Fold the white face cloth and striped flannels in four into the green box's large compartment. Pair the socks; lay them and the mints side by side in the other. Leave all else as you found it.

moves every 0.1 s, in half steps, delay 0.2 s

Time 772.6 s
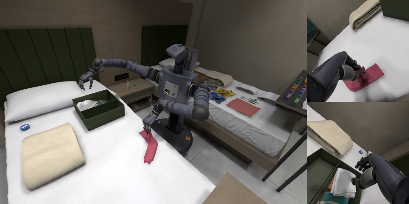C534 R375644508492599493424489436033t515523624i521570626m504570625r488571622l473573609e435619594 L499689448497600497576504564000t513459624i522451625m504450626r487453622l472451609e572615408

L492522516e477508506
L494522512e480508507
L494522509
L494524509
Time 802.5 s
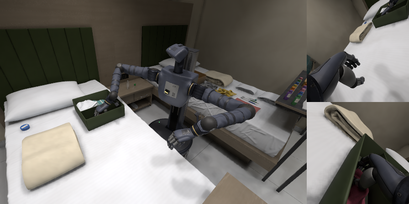C534 R402702484487598489425483437036t515521624i521572625m504571625r487569622l472574609e429626580 L540654385483598499598517503040t515481624i521425625m504426625r488425621l473423609e643616418

R497496495498500504500
R495492496497500502500t500501500
R495488496497500502500t500502500
R495486496496500505500
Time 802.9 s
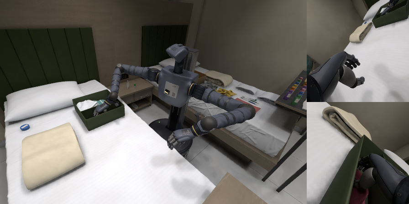C534 R401702483484598487425479437039t515519624i521572625m504573625r487572621l472575609e429626579 L540654385483598499598517503040t515481624i521425625m504426625r488425621l473423609e643616418

R495482496
R496478498498500501500
R498470497
R498462497
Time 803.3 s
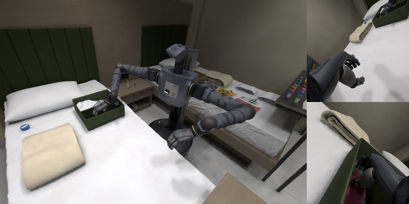C534 R400698482482597485426476438037t515521624i521572625m504573625r487573621l472575609e429626580 L540654385483598499598517503040t515481624i521425625m504426625r488425621l473423609e643616418

R499456498
R500450500502500499500e505484511
R498444501503500498500e504482509
R497438500502500496500e505482507
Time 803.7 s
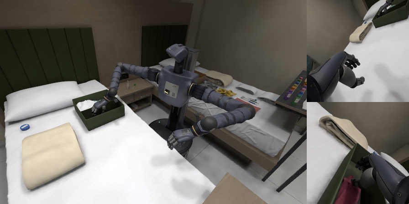C534 R399691482481597484426476438037t515521624i521572625m504573625r487573621l472575609e430624582 L540654385483598499598517503040t515481624i521425625m504426625r488425621l473423609e643616418

R498432501502500496500
R500426503503500498500
R501422504505500497500
R501420509504500495500
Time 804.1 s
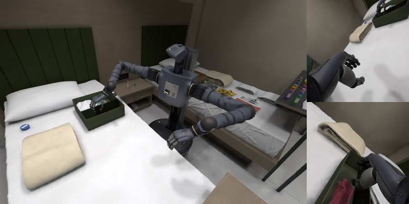C534 R399676482484598486425479438037t515521624i521572625m504573625r487573621l472575609e431621584 L540654385483598499598517503040t515481624i521425625m504426625r488425621l473423609e643616418

R502420513
R502424516502500499500
R502430516
R502442516
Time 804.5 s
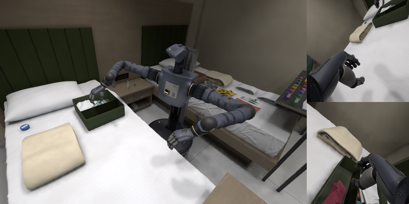C534 R399658485486598488424482437037t515521624i521572625m504573625r487573621l472575609e432618587 L540654385483598499598517503040t515481624i521425625m504426625r488425621l473423609e643616418

R500454514
R500474510
hold
R500500500
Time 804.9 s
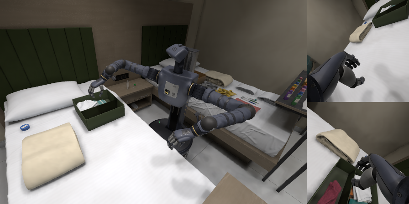C534 R400648488486598489424482437037t515521624i521572625m504573625r487573621l472575609e433617589 L540654385483598499598517503040t515481624i521425625m504426625r488425621l473423609e643616418

hold
hold
B500500504
B500500511
B500500519
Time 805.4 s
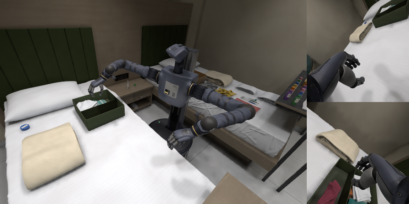C534 R400646488486598489424482437037t515521624i521572625m504573625r487573621l472575609e433617589 L540654385483598499598517503040t515481624i521425625m504426625r488425621l473423609e643616418

B500500527
R502500499500498500500 L503500500 B500500534
B500500541
R502498499 L502500499 B500500547
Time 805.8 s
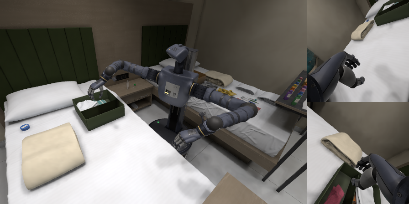C534 R403646478487598488429482432037t515521624i521572625m504573625r487573621l472575609e430617582 L549654384483598498598517510040t515481624i521425625m504426625r488425621l473423609e649616422

R500498497 L502500499 B500500553
B500500559
R502500499 B500500565
B500500569
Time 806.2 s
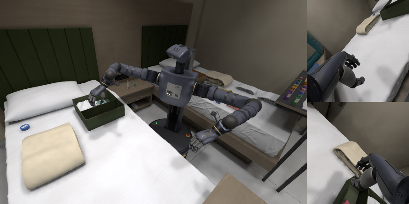C534 R413646454489598486440482422037t515521624i521572625m504573625r487573621l472575609e425617563 L572654383483598495596517524040t515481624i521425625m504426625r488425621l473423609e664616435

B500500573
L501500502 B500500576
R502500499 B500500579
L503500500500498500500 B500500582
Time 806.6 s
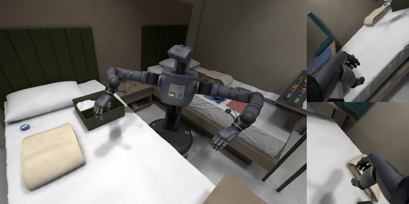C534 R434646424493598484458482411037t515521624i521572625m504573625r487573621l472575609e422617534 L604654389485598492588517544040t515481624i521425625m504426625r488425621l473423609e682616458

B500500583
B500500583
B500500583
B499500583
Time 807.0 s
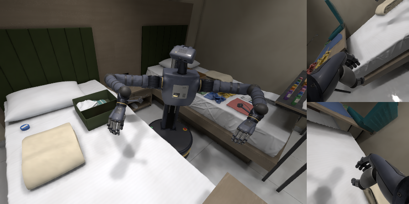C534 R461646399496598483478482404037t515521624i521572625m504573625r487573621l472575609e426617499 L635654401487598489576517562040t515481624i521425625m504426625r488425621l473423609e697616490

B499500581
B500500579
B500500576
L499500498 B500500572
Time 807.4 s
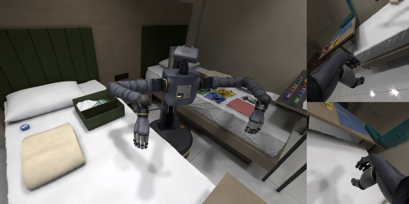C534 R497646378500598482503482402037t515521624i521572625m504573625r487573621l472575609e439617466 L665654423490598486558517579040t515481624i521425625m504426625r488425621l473423609e703616525

B500500568
B500500563
R498500501 B500500557
B500500551
